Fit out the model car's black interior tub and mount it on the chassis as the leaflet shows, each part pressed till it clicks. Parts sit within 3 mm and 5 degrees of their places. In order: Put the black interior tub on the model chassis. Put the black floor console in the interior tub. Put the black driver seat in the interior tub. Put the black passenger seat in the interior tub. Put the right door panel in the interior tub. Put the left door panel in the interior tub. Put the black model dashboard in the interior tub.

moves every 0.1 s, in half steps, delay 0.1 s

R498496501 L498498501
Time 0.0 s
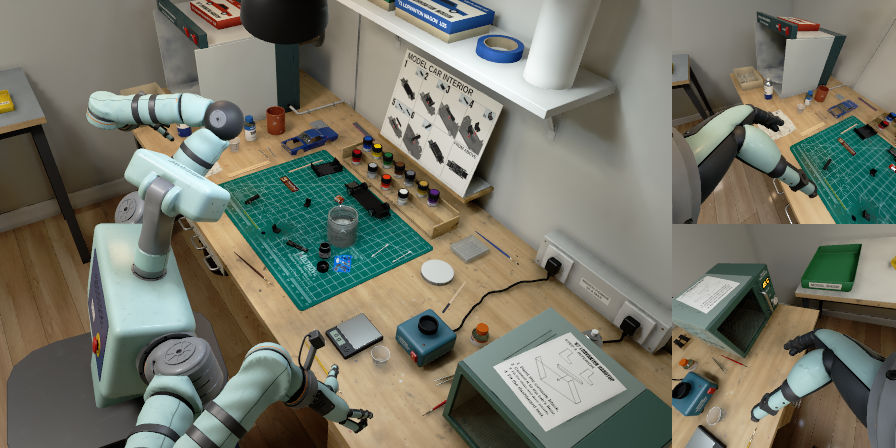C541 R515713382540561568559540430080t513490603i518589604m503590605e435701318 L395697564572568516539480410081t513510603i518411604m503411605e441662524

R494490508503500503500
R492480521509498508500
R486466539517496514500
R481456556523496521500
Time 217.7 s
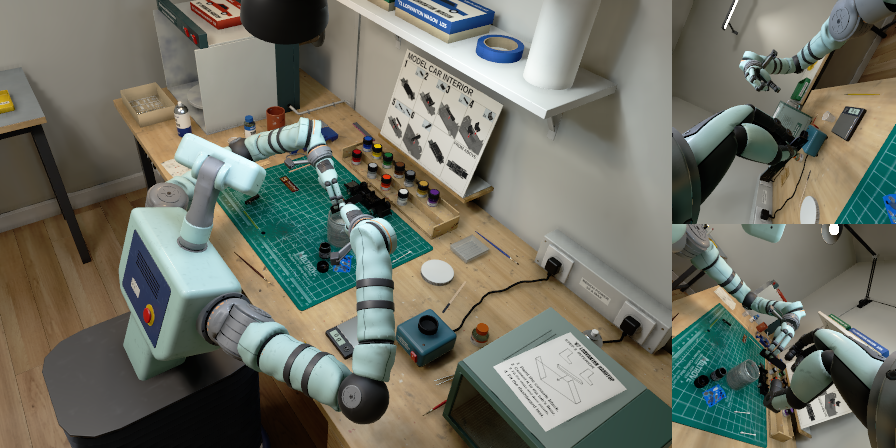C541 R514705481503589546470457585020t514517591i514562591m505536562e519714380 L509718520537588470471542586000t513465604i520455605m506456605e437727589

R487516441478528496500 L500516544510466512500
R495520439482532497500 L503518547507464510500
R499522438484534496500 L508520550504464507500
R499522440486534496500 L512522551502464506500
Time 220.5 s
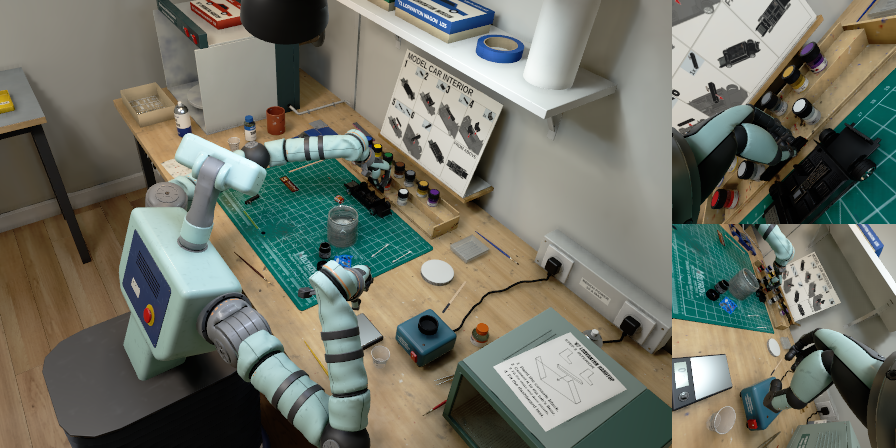C541 R524724449527596510536480591020t514517591i514562591m505536562e513737371 L544758594504600502414504450000t512465604i520455605m506456605e448726580

L498496499
hold
hold
hold
hold
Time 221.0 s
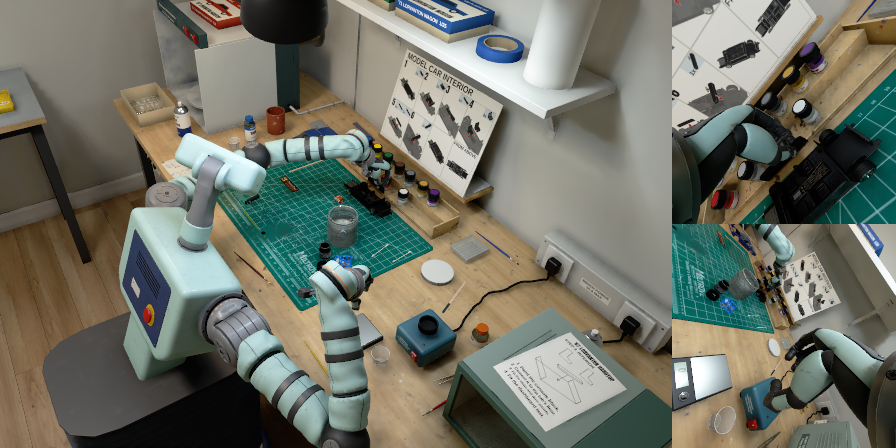C541 R524724449527596510536480591020t514517591i514562591m505536562e513737371 L544758594504600502414504450000t512465604i520455605m506456605e448726580

L498502501495496497500
L501508502490492495500
L498512501492494494500
L496510501
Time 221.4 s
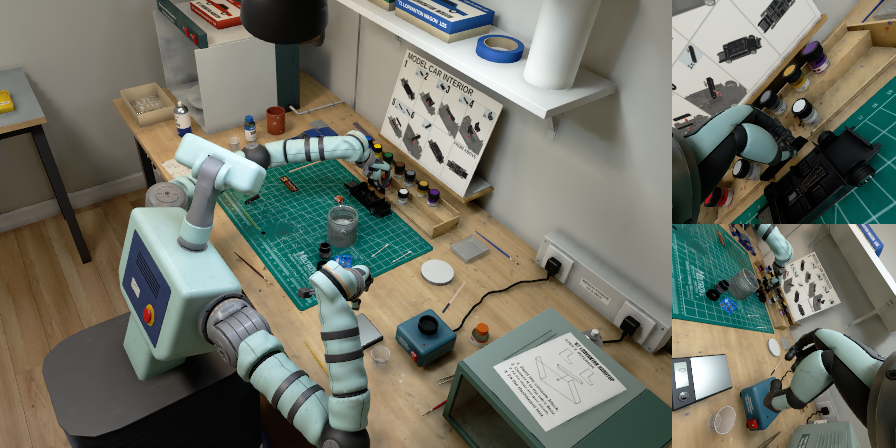C541 R524724449527596510536480591020t514517591i514562591m505536562e513737371 L545760594506600498416504447000t512465604i520455605m506456605e448727580

L494506502
L494502502
L496502501503500503500
L498506499506500505500
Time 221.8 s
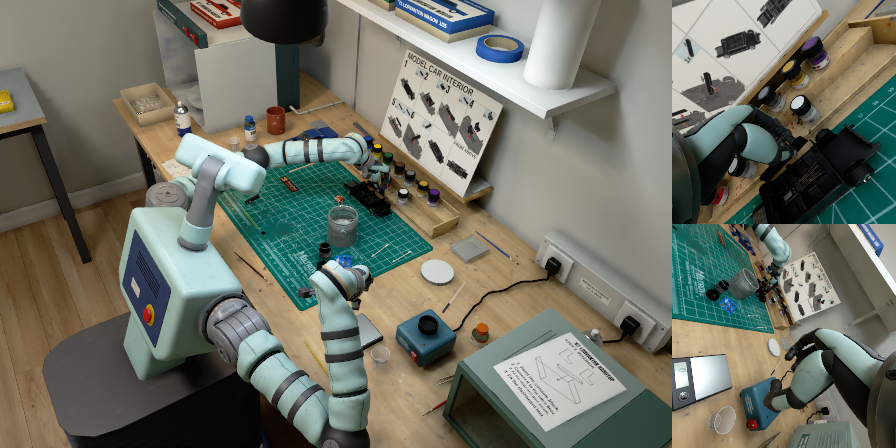C541 R524724449527596510536480591020t514517591i514562591m505536562e513737371 L544762595507600497416504446000t512465604i520455605m506456605e447728581

L499512496508500506500
L499514498508500506500
L498514501
L498516501
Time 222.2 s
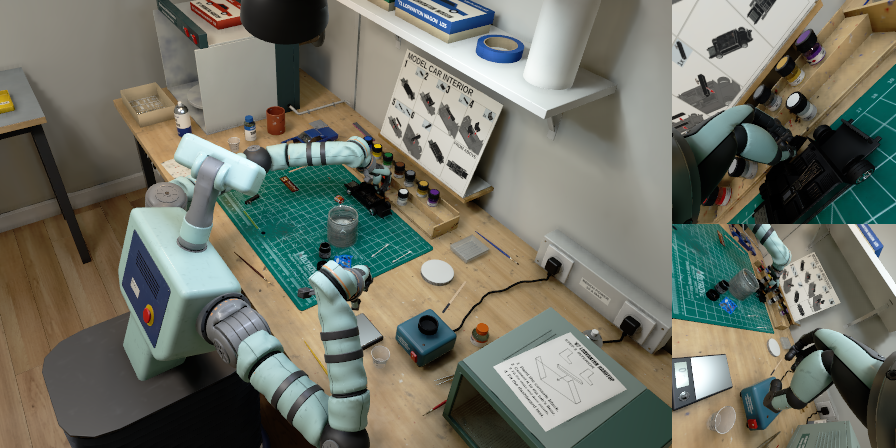C541 R523724449527596511536480591020t514517591i514562591m505536562e513737371 L545763594503600503416504447000t512465604i520455605m506456605e449728579

L496516501
hold
R499498502 L494512500
L493512498
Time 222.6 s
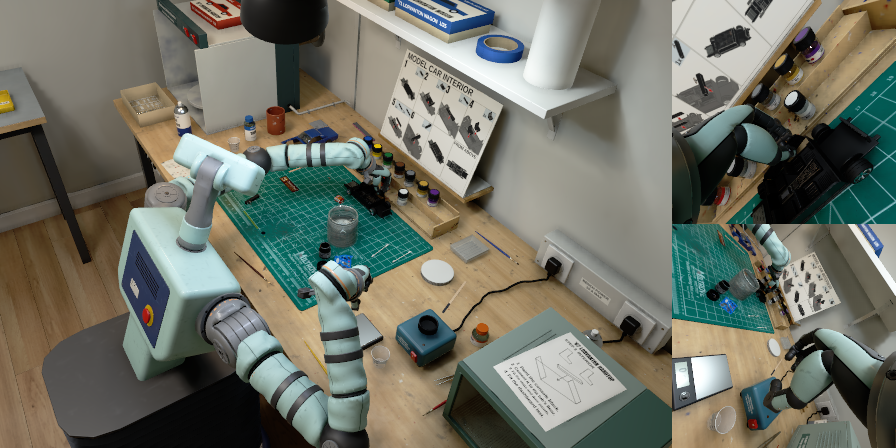C541 R524724449527596511536480591020t514517591i514562591m505536562e513737371 L544764594503600503416504447000t512465604i520455605m506456605e449729579

L493514498
hold
L496514499t501491497
hold
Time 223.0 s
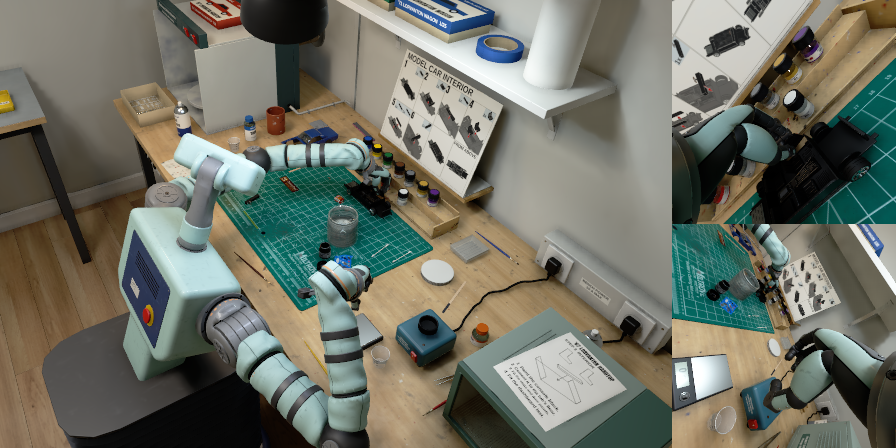C541 R523724449527596511536480591020t514517591i514562591m505536562e513737371 L544765594503600503416504447000t512464604i520454605m506455605e448729580

L496512501
hold
hold
L496506501i498506497m499507497
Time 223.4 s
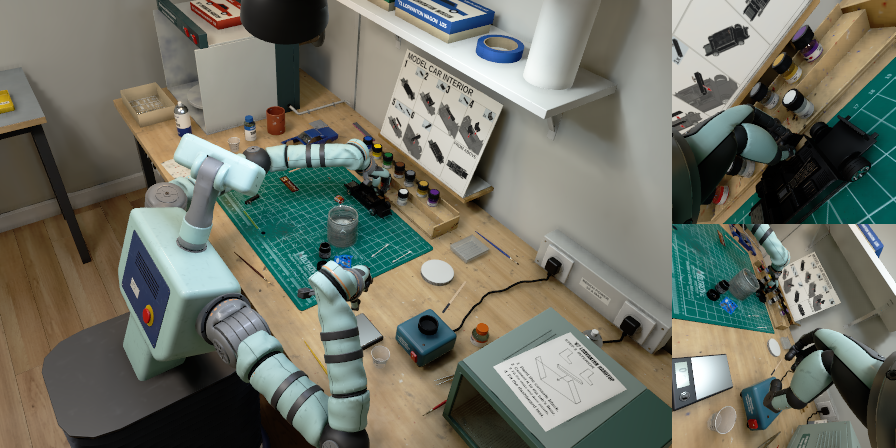C541 R523724449527596511536480591020t514517591i514562591m505536562e513737371 L544765594503600503416504447000t512464604i520455605m506455605e449729579

L496504499502500501500
L498502499508500506500
L498500499511500509500e516488483
L497498497513500511500
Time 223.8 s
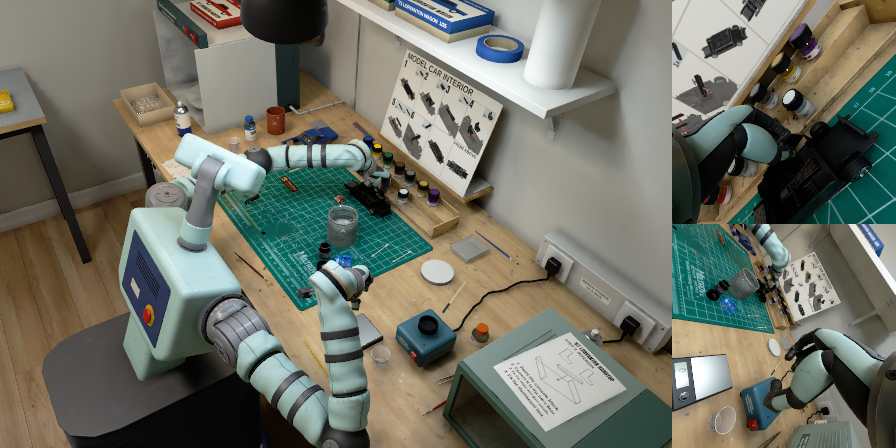C541 R524724449527596510536480591020t514517591i514562591m505536562e513737371 L544765594500600507415503447000t511465604i519455605m505455605e449729579

L497496497513500509500
L498498499508500506500
hold
L496498499502500501500
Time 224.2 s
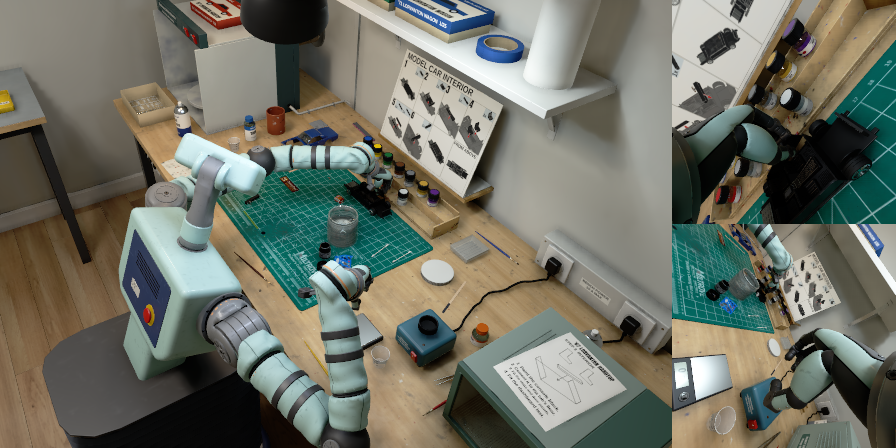C541 R524724449527596510536480591020t514517591i514562591m505536562e513737371 L544765594494599514415503447000t511465604i519455604m505455605e452726576

hold
hold
hold
hold
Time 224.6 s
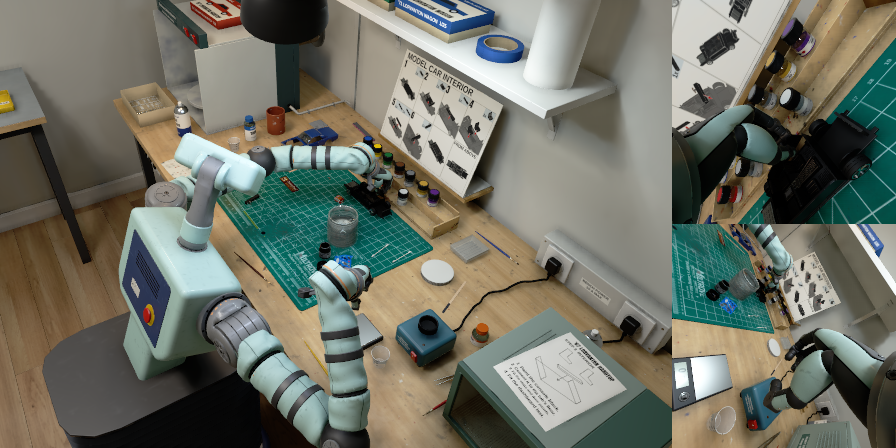C541 R524724449527596510536480591020t514517591i514562591m505536562e513737371 L544765594494599515415503447000t511465604i519455604m505455605e452726576

hold
L496494499
L496492499502500501500
L498492499507500504500
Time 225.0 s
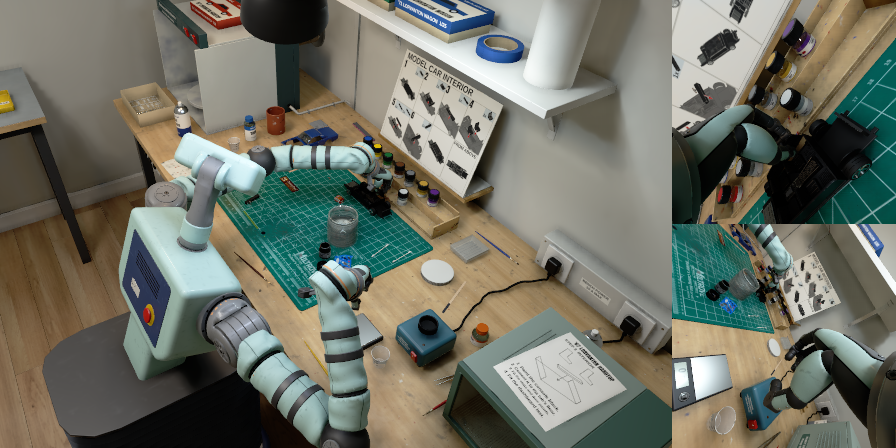C541 R524724449527596510536480591020t514517591i514562591m505536562e513737371 L544764594494599515415503447000t511465604i519455604m505455605e452726576

L499492498510500507500
L499494496513500509500
L497494497513500509500
L496494499508500506500
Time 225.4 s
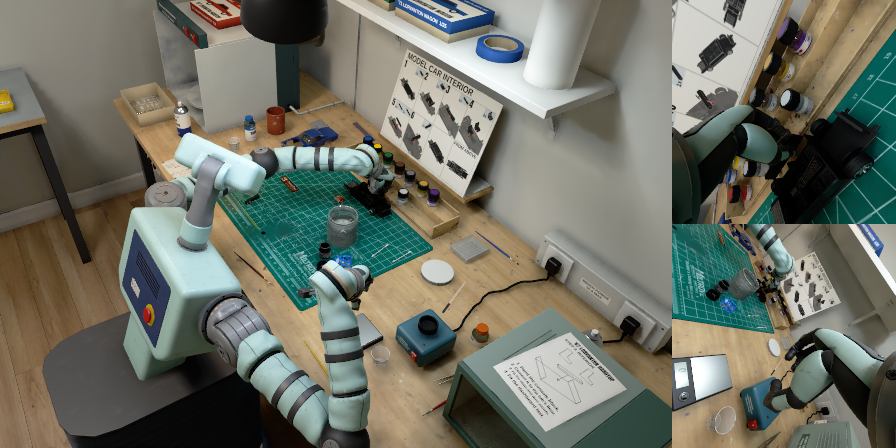C541 R524724449527596510536480591020t514517591i514562591m505536562e513737371 L544763594488596523415502447000t511465604i519455604m505456605e454725573

hold
L496498499502500499500t502490497i500505499m500507497
hold
hold
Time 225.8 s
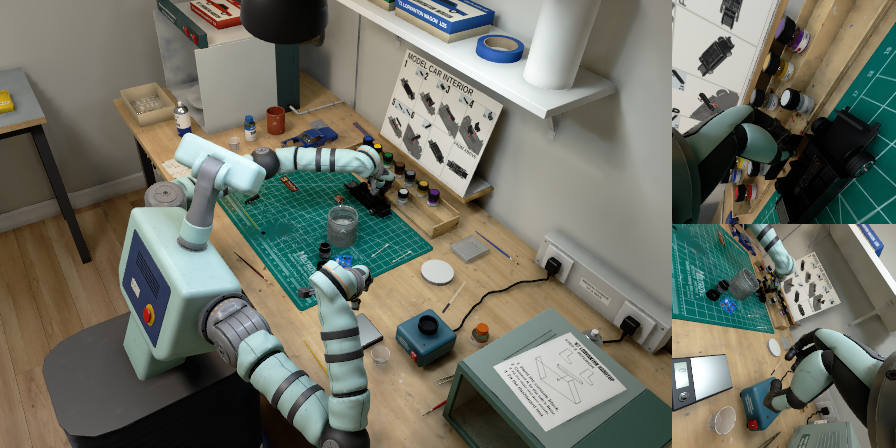C541 R524724449527596510536480591020t514517591i514562591m505536562e513737371 L544763594486595526415502447000t512465604i520455605m506456605e455725572

hold
hold
L498500499
hold
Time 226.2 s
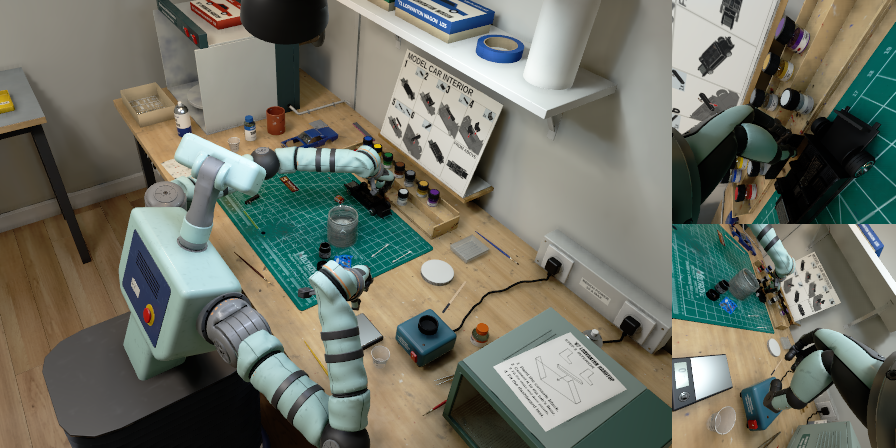C541 R524724449527596510536480591020t514517591i514562591m505536562e513737371 L544763594486595526415502447000t512466605i520455605m506456606e455725572

L498500499
L499498498
hold
L496498499
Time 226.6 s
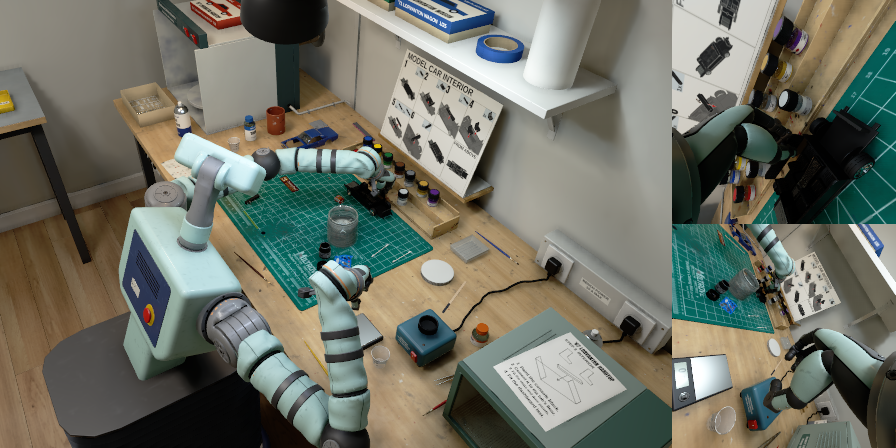C541 R524724449527596510536480591020t514517591i514562591m505536562e513737371 L545764593486596526415502447000t512466605i520455605m506456606e456725571

L496500499
L496502499
L496502499
L496502501
